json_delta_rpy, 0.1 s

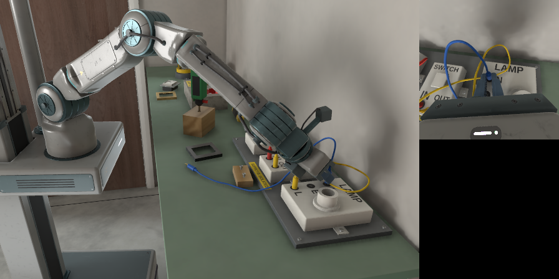R 738 -294 71, 64 30 -71, 40 -91 -1, 10. Base. Camera 463 -960 482, 2 90 -43, 100 -2 -1

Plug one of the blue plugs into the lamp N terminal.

{"arm": {"rotation": {"roll": 0.1, "pitch": -0.1, "yaw": -0.1}, "grip": 0.22}}
